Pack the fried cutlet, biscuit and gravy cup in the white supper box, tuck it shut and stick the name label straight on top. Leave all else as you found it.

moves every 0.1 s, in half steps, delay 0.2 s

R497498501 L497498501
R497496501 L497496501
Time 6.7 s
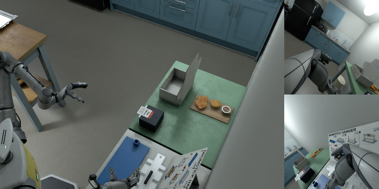C552 R476805377511550586599502487104t509490633i525612635m507613635r489613631e426835272 L407827509594534500499501400104t509510633i525388635m507387635r489387631e298774525

R498492499e502494501 L497492501e503492499
R498484499e500486500 L498486499e505482499
R497476501e502478501 L498478499e505474499
R496470500e502472501 L497470501e503468499
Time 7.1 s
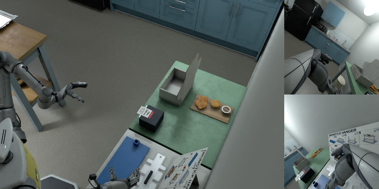C552 R476804377511550586599502487104t509490633i525612635m507613635r489613631e427835273 L407826509594534500499501400104t509510633i525388635m507387635r489387631e297774525

R496462500e502466501 L497462501e503462499
R497456501e502460501 L496456500e502460501
R497452501e502454501 L496452500e500458500
R497446501e503450502 L497446501e496456500
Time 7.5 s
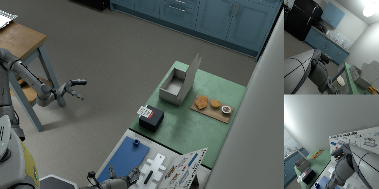C552 R476797377511550586599502487104t509490633i525612635m507613635r489613631e427829273 L407819509594534500499501400104t509510633i525388635m507387635r489387631e297767525

R498448499e503452502 L498448499e498456499
R498454499e502456501 L498456499e503458499
R498458499e502460501 L497460501e503458499
R497458501e502460501 L497458501e503458499
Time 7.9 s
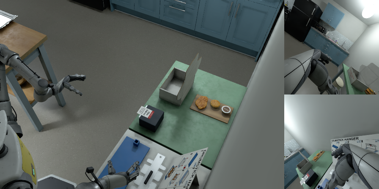C552 R476787377510550586599502487104t509490633i525612635m507613635r489613631e427818273 L407808509594534500499501400104t509510633i525388635m507387635r489387631e296758525

R496456500e502458501 L497456501e503456499
R496454500e502458501 L497456501e503456499
R498458499e502460501 L497458501e504456500
R498458499e502458501 L498456499e504456500
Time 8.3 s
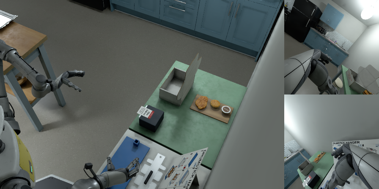C552 R476776377511550586599502487104t509490633i525612635m507613635r489613631e427807273 L407798509594534500499501400104t509510633i525388635m507387635r489387631e296747525

R497454501e502456501 L498454499e503456499
R497454501e502458501 L497456501e503456499
R496454500e502458501 L497456501e501456498
R496460500e502462501 L497460501e503458499
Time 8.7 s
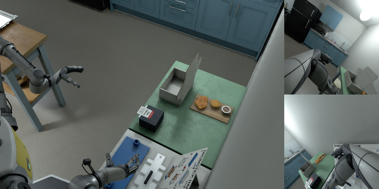C552 R476768377510550586599502487104t509490633i525612635m507613635r489613631e427800273 L407790509594534500499501400104t509510633i525388635m507387635r489387631e296740525

R497458501e502460501 L496458500e503458499
R498458499e502460501 L496458500e503458499
R498458499e502460501 L497458501e504458500
R497456501e502458501 L498456499e503456499
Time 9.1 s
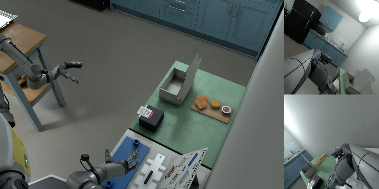C552 R476759377510550586599502487104t509490633i525612635m507613635r489613631e427791273 L407781509594534500499501400104t509510633i525388635m507387635r489387631e296731525

R497456501e502458501 L497456501e503456499
R496454500e502458501 L497456501e503456499
R496456500e502460501 L497458501e504456500
R497458501e502458501 L497456501e504456500
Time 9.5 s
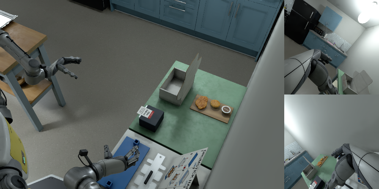C552 R476750377510550586599502487104t509490633i525612635m507613635r489613631e427782273 L407772509594534500499501400104t509510633i525388635m507387635r489387631e296722525

R498456499e500458500 L496456500e504454498
R497456498e502458501 L496456500e504454498
R496454500e502458501 L498454499e503456499
R497454501e502458501 L498456499e503456499
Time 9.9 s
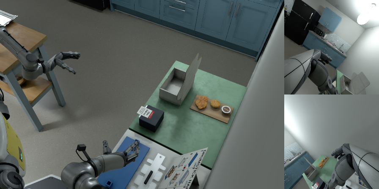C552 R476741377511550586599502487104t509490633i525612635m507613635r489613631e427773273 L407763509594534500499501400104t509510633i525388635m507387635r489387631e296713525

R497458501e502460501 L497460501e504458500
R497458501e502460501 L497458501e503458499
R496458500e502460501 L497456501e503458499
R496458500e502460501 L496458500e503458499
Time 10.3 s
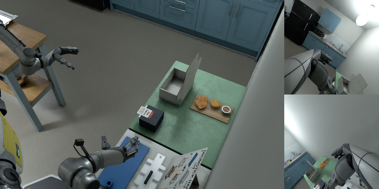C552 R476732377510550586599502487104t509490633i525612635m507613635r489613631e427764273 L407754509594534500499501400104t509510633i525388635m507387635r489387631e296704525

R496456500e502460501 L496458500e503458499
R497458501e502460501 L497458501e503458499
R497462501e502464501 L497462501e507456500
R498468499e500468500 L497468501e513454498
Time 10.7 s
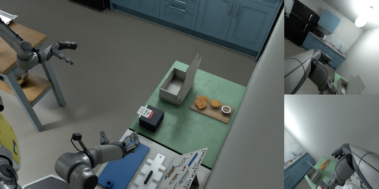C552 R476723377511550586599502487104t509490633i525612635m507613635r489613631e427755273 L407745509594534500499501400104t509510633i525388635m507387635r489387631e296695525

R498474499e500476500 L496476500e512462500
R496484500e500484500 L497484498e507478500
R496490500 Le504492498
hold
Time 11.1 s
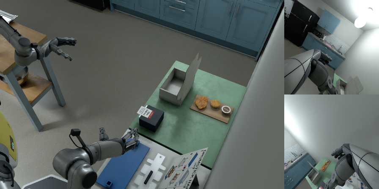C552 R476717377511550586599502487104t509490633i525612635m507613635r489613631e426748272 L407739509594534500499501400104t509510633i525388635m507387635r489387631e297686525

R497496501 L496496502
hold
hold
hold
